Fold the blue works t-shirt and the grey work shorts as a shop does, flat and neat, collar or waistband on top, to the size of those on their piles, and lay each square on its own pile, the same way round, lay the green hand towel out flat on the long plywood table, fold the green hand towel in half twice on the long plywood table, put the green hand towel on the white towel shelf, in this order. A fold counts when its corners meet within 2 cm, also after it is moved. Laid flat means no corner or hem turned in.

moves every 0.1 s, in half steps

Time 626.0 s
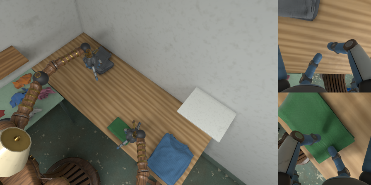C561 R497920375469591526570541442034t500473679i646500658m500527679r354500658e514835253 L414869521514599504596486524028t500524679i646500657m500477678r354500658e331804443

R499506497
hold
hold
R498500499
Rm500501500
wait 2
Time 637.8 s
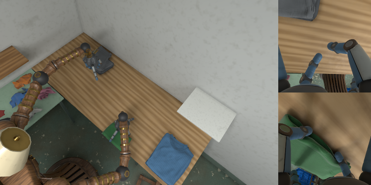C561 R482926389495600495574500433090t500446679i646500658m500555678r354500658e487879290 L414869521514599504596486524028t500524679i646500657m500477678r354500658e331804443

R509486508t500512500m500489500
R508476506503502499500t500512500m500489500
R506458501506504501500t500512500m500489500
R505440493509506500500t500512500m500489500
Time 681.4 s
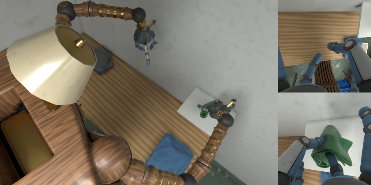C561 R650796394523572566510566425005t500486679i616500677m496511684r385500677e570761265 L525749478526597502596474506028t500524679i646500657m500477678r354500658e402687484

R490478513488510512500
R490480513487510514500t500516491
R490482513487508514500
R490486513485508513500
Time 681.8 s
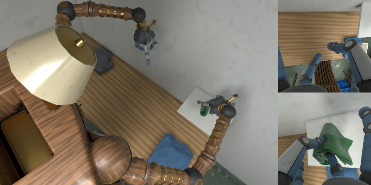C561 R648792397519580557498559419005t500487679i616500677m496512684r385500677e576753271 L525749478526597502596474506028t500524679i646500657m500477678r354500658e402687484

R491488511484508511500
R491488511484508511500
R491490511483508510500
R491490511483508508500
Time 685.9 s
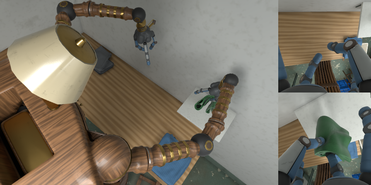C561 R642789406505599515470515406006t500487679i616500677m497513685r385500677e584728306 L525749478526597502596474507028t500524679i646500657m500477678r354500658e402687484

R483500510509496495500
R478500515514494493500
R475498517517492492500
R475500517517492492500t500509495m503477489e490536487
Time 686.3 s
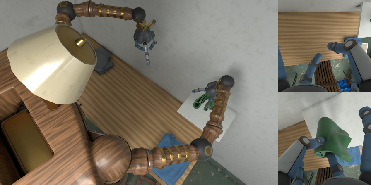C561 R638789410509597524475525407007t500486679i616500677m497513685r385500678e584733300 L525749478526597502596474507028t500524679i646500657m500477678r354500658e402687484

R474500519517492492500t500511494m503475487e489536486
R474500519517492492500t500513493m504473485
R474500519517492490500t500515492m504472484
R475502517517492490500t500516491m504470482
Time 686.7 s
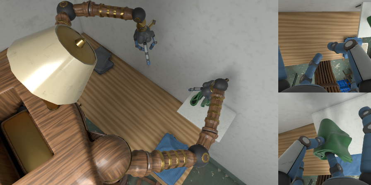C561 R633789416513592536483538409006t500486680i616500677m496511684r385500678e582741294 L525749478526597502596474507028t500524679i646500657m500477678r354500658e402687484

R474502519518492493500t500516490m504468481
R475502517517492492500
R475502517517492490500
R477502518516492488500
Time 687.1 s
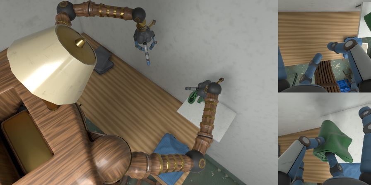C561 R628790421517586549491551414005t500486680i616500677m496511684r385500678e579748289 L525749478526597502596474507028t500524679i646500657m500477678r354500658e402687484

R478504516516492488500
R477506518516492489500
R478508516516492489500
R478506516516492488500
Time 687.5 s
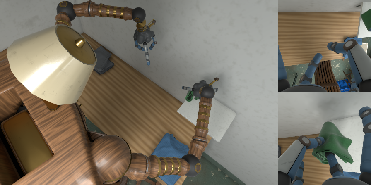C561 R623791426521578559501561420005t500486680i616500677m496511684r385500678e575755286 L525749478526597502596474507028t500524679i646500657m500477678r354500658e402687484

R478508516515492487500m504469482
R478510516515492487500
R478508516516494488500
R478510515516494488500
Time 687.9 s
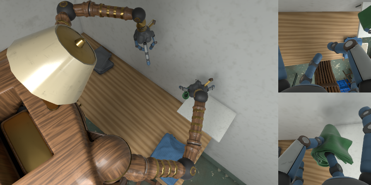C561 R619793430524568569512569428005t500485680i616500677m496510684r385500678e570763283 L525749478526597502596474507028t500524679i646500657m500477678r354500658e402687484

R480510515516492488500
R484510512513494490500
R486508507510496493500
R491504505507496494500
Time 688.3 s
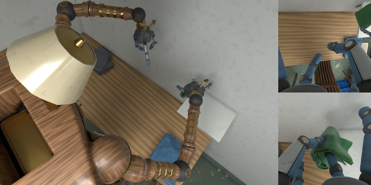C561 R615795434526560576520574435005t500485680i616500677m495510683r385500678e565769281 L525749478526597502596474507028t500524679i646500657m500477678r354500658e402687484

R495502502506498496500
R496500498
Rt500518490
hold
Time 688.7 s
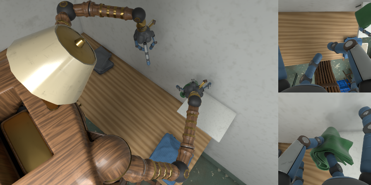C561 R614796434526557578522575437005t500485680i616500677m495510683r385500678e564770281 L525749478526597502596474507028t500524679i646500657m500477678r354500658e402687484

hold
hold
hold
hold
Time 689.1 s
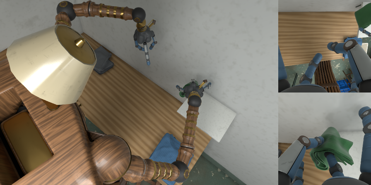C561 R614796434526557578522575438005t500485680i616500677m495510683r385500678e564770280 L525749478526597502596474507028t500524679i646500657m500477678r354500658e402687484

hold
hold
hold
hold
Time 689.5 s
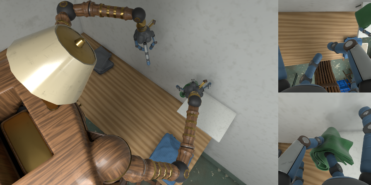C561 R614796434526557578522575438005t500485680i616500677m495510683r385500678e564770280 L525749478526597502596474507028t500524679i646500657m500477678r354500658e402687484

hold
hold
hold
hold
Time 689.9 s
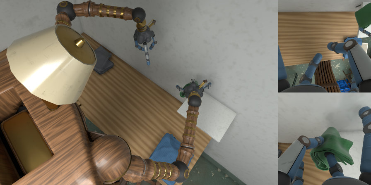C561 R614796434526557578522575438005t500485680i616500677m495510683r385500678e564770280 L525749478526597502596474507028t500524679i646500657m500477678r354500658e402687484

hold
hold
hold
hold
R499500497
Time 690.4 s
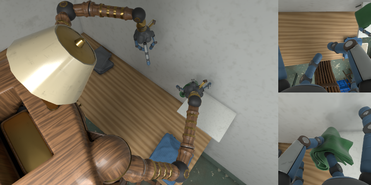C561 R615796434526557578522575438005t500485680i616500677m495510683r385500678e564770280 L525749478526597502596474507028t500524679i646500657m500477678r354500658e402687484

R498504499
R498510499501504498500
R498516499500506496500
R497522501500508496500
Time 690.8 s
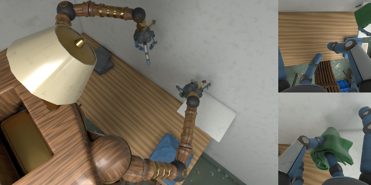C561 R615799435529557577521574437005t500485680i616500677m495510683r385500678e562772281 L525749478526597502596474507028t500524679i646500657m500477678r354500658e402687484

R497524501500510496500
R498520499500510496500
R502514496501510494500
R508508492501508494500
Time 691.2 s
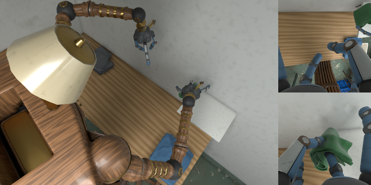C561 R615804435537556574519574435005t500485680i616500677m495510683r385500678e558777283 L525749478526597502596474507028t500524679i646500657m500477678r354500658e402687484

R512506488500506496500
R519504482500506496500
R522504479501504494500
R520504478500502496500
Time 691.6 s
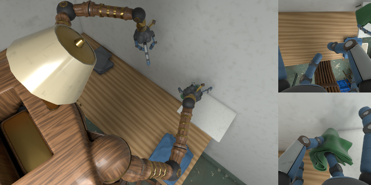C561 R620805432541555573520573434005t500485680i616500677m495510683r385500678e556778283 L525749478526597502596474507028t500524679i646500657m500477678r354500658e402687484

R519504478499502497500
R518502479499502497500
R515502480499500497500
R514500482499500497500
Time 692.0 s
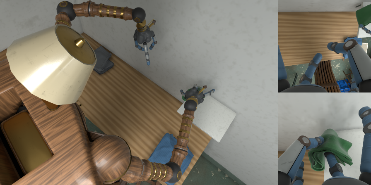C561 R624806428543555572521572433005t500485680i616500677m495510683r385500678e556778280 L525749478526597502596474507028t500524679i646500657m500477678r354500658e402687484

R513498486499500497500
R507498490
R503500493
hold
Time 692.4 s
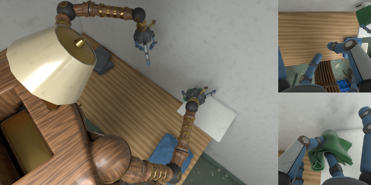C561 R626806427543555572521571433005t500485680i616500677m495510683r385500678e557778279 L525749478526597502596474507028t500524679i646500657m500477678r354500658e402687484

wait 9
R497498497
R495500498
R490504498
R486506498
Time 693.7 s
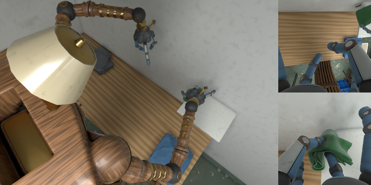C561 R625807427543555572521571433005t500485680i616500677m495510683r385500678e556779279 L525749478526597502596474507028t500524679i646500657m500477678r354500658e402687484

R483510499
R480512500
R478514499
R477514498
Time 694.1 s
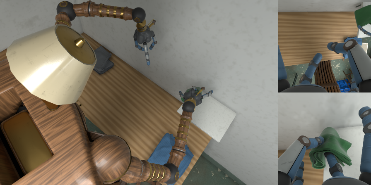C561 R621810428543555572521571433005t500485680i616500677m495510683r385500678e553781279 L525749478526597502596474507028t500524679i646500657m500477678r354500658e402687484

R475512498501498503500
R477512497
R478512495499500502500
R478514495499500502500
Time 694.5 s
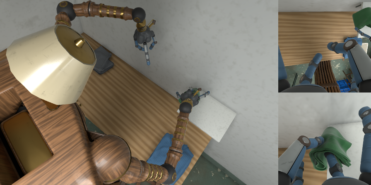C561 R616813428542555572520571433005t500485680i616500677m495510683r385500678e550784279 L525749478526597502596474507028t500524679i646500657m500477678r354500658e402687484

R479514493501498503500
R480514491501498503500
R482514490500498504500
R482514490502500505500
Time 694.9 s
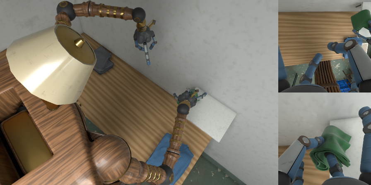C561 R612817427540556573520572433005t500485680i616500677m495510683r385500678e547786277 L525749478526597502596474507028t500524679i646500657m500477678r354500658e402687484

R483516488502500505500e498502495
R483518488502500505500
R486516487502498505500
R487516485501498507500
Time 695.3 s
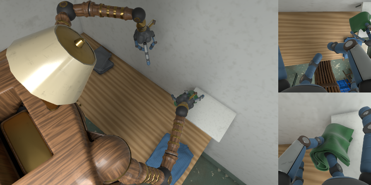C561 R608821425537557574517574435005t500485680i616500677m495510683r385500678e544788275 L525749478526597502596474507028t500524679i646500657m500477678r354500658e402687484

R489516486
R490514489501500503500t500516492m504473485
R492508492501500503500t500511494i499500500m504480490
R496502494t500510495m504482491
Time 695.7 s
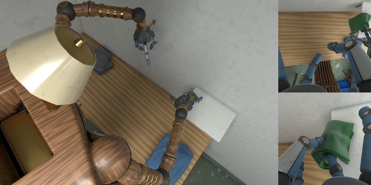C561 R606824423535557574515575435006t500485680i615500677m496510684r385500678e542789273 L525749478526597502596474507028t500524679i646500657m500477678r354500658e402687484

hold
hold
Ri501500500
hold
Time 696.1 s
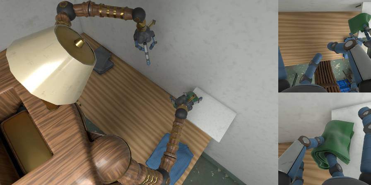C561 R606824423535558574514575435006t500484681i615500677m496511684r385500678e542789273 L525749478526597502596474507028t500524679i646500657m500477678r354500658e402687484

hold
hold
hold
hold
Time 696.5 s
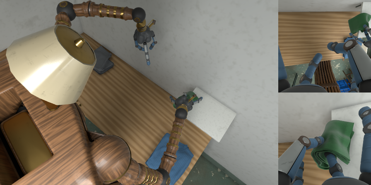C561 R606824423535558574514575435006t500484681i616500677m496511684r385500678e542789273 L525749478526597502596474507028t500524679i646500657m500477678r354500658e402687484

hold
hold
R500498496499498497500
R501496494498494495500
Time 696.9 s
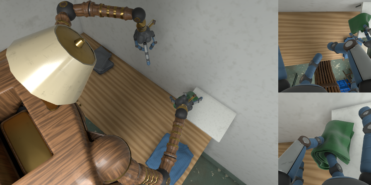C561 R606824423535558574515574435006t500484681i616500677m496511684r385500678e543789273 L525749478526597502596474507028t500524679i646500657m500477678r354500658e402687484

R504494491499492493500
R507494490498492490500
R507496488496490489500
R508494486495488487500
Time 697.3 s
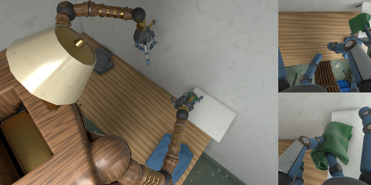C561 R608823421534557575525571435006t500485681i616500677m495510684r385500678e546787270 L525749478526597502596474507028t500524679i646500657m500477678r354500658e402687484

R510496487495488487500t500511494m505480490
R510496487495488487500m505482491
R510496487495488487500
R510496487497488488500t500510495
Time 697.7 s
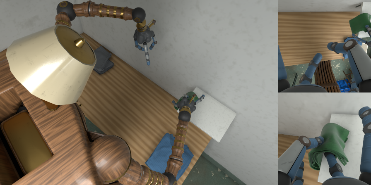C561 R610823419533556576538565435006t500485680i616500677m495511684r385500678e551782267 L525749478526597502596474507028t500524679i646500657m500477678r354500658e402687484

R511498485497488488500
R514498484497488488500
R514500484497488488500
R516498483495488487500
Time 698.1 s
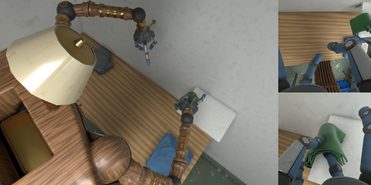C561 R614823416532555577550559437006t500485680i616500677m495511684r385500678e556777263 L525749478526597502596474507028t500524679i646500657m500477678r354500658e402687484

R516500483495488487500
R516500483498490490500t500511494m506480490
R513500486499492493500t500510495m506481491
R507498490498496495500t500511494m506480490
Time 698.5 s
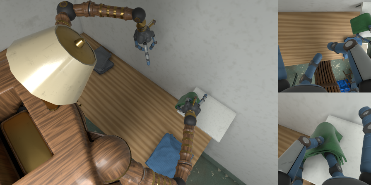C561 R617823414530554578559554440006t500485680i616500677m494510684r384496677e560772260 L525749478526597502596474507028t500524679i646500657m500477678r354500658e402687484

R504498491498498495500t500512493m506478488
R503500493t500514492m506476487r501505500
R503500493t500515492m506474486
Rt500516491m506471484
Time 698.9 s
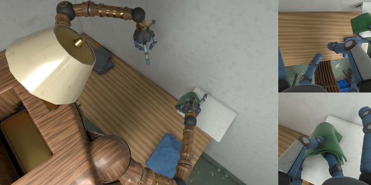C561 R617823414531554578560553440006t500485680i616500677m494510684r383495676e560772260 L524749478526596502596474507028t500524679i646500657m500477678r354500658e402687484

Rt500518490m506469482
hold
Lt500503500m500496500
R501498494498498499500 Lt500509500m500491500
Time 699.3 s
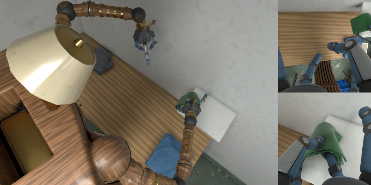C561 R617823414531554578560553440005t500485680i616500677m494510683r383494676e560772260 L525749478526597502596474507029t500524679i646500657m500476678r354500658e402687484

R500496496497500501500 L501500494498498499500t500514500m500486500
R497494497498502504500 L501504492495496496500t500514500m500485500
R494490499501504507500 L500508489493494495500
R491486505504508511500 L501512487491494492500m500494501
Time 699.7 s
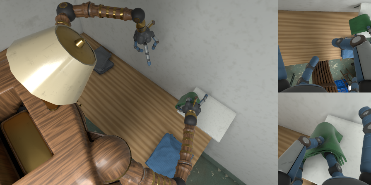C561 R617822414531555578556556439005t500485680i616500677m495510683r384499677e560773260 L525750477528596500595472510060t500540679i646500657m500460678r354500658e401689484

R488484508504512515500t500516491m505473485 L502514486489492491500
R483484508504514515500t500512494i499500500m505480490r502500501 L501516487489490491500
R485482509504514515500t500511494m505481490r501500501 L501516487489490491500
R485482509504514515500t500510494m505482491 L502516486489492491500
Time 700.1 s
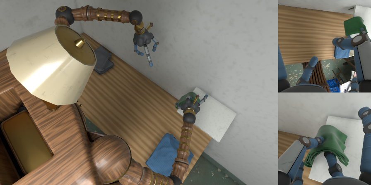C561 R615819416532556576542564436006t500484681i614500677m495510684r385500677e556778263 L527754474535593494592467519064t500541679i646500657m500458679r354500658e397696484

R488482508504514515500t500512494i501500500m505479490 L502518486489492491500
R488482508504514517500t500513493m505477488 L503518484487490490500
R490482509501514513500t500515492m505474486 L504518482488490488500
R488482508497512512500t500516491m504472485 L504518482486490487500
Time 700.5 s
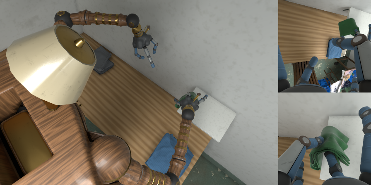C561 R612815418533559574527569433006t500485681i616500677m496510684r385500677e553781268 L528758471543590488588462529064t500541679i646500657m500458679r354500658e393704483

R490480509495512511500t500518490m504470483 L503520484485488489500
R491478511495512511500t500518489m504469482 L503520484485488489500
R488480512495512511500 L504520482486488487500
R491478511493512510500 L504522482484488486500
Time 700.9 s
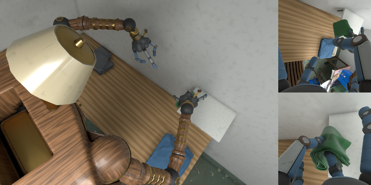C561 R610812421534565568515568428005t500485680i616500677m496509683r385500678e554780274 L529763468552584483581458541064t500541679i646500657m500458679r354500658e388714482

R493478512493512510500 L504522480484488486500
R493478512495510511500 L504522480486490487500
R493480512495510511500 L504522480486488487500
R493478512495512511500 L505522478486488487500
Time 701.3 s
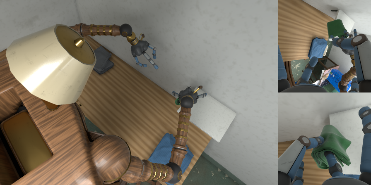C561 R609807424533571562503565424005t500485680i616500677m497510684r385500678e557777281 L531768464562576479572456554064t500541679i646500657m500458679r354500658e383726478

R493478512495512511500 L504522480486488487500
R493478512495512511500 L504524480485488489500
R493480510495510511500 L504522480485490489500
R496486505495506507500 L504512486492494492500
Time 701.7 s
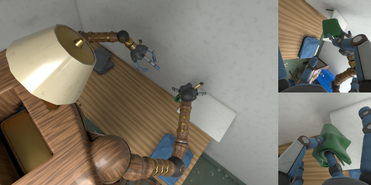C561 R607803427532576557490562422005t500485680i616500677m497510684r385500678e561773288 L533773460570567476563457565064t500541679i646500657m500458679r354500658e379738474

hold
R500498496 L500498496500500500500
hold
hold
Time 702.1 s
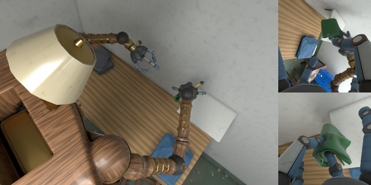C561 R607803427532577555489561421005t500485680i616500677m497510684r385500678e561773289 L533773460571566476562457565064t500541679i646500657m500458679r354500658e379739473

hold
L497498497
hold
L497500497
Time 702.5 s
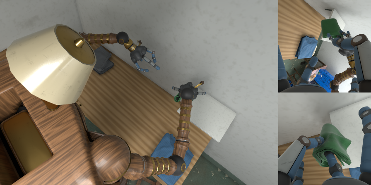C561 R607803427532577555489561421005t500485680i616500677m497510684r385500678e561773289 L533773460571566476562457565064t500541679i646500657m500458679r354500658e379739473

hold
R500498496502500501500
hold
hold
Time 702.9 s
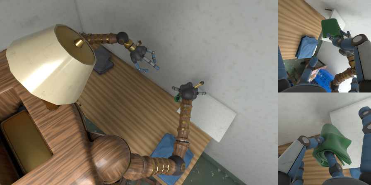C561 R607803427532577556489561422005t500485680i616500677m497510684r385500678e561773289 L533774460571566476562457565064t500541679i646500657m500458679r354500658e379739473

hold
hold
R497490503498506505500 L503508488493494495500
R494482508496510509500 L504518482487490490500
